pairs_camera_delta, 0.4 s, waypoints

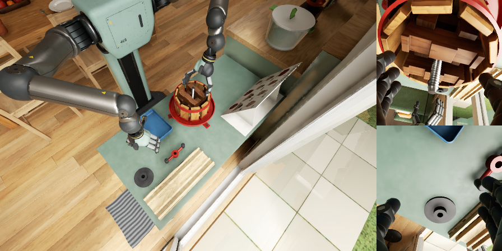R -207 96 818, -1 45 89, 99 10 -3, 108, tips 0 -63 145, 23 62 146, 0 62 146, -23 62 147. L 41 -196 877, -31 66 68, 81 56 -17, 108, tips 0 64 145, 23 -64 146, 0 -61 147, -23 -62 147. Base. Camera 912, 2 -45 -89

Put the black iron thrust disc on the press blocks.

R: position x=-4 y=+27 z=+4 rotation rx=-0.5 ry=+5.7 rz=+11.9 grip=-22 thumb thumb_x=+0 thumb_y=+11 thumb_z=+0 index index_x=+0 index_y=-13 index_z=+0 middle middle_x=+0 middle_y=-12 middle_z=+0 ring ring_x=+0 ring_y=-11 ring_z=-1 | L: position x=+30 y=-33 z=+14 rotation rx=+4.2 ry=-1.9 rz=-5.9 grip=+1 thumb thumb_x=+0 thumb_y=+0 thumb_z=+0 index index_x=+0 index_y=+2 index_z=+0 middle middle_x=+0 middle_y=-1 middle_z=+0 ring ring_x=+0 ring_y=+0 ring_z=+0 | base forward=+0 left=+0 turn_left=+0.0
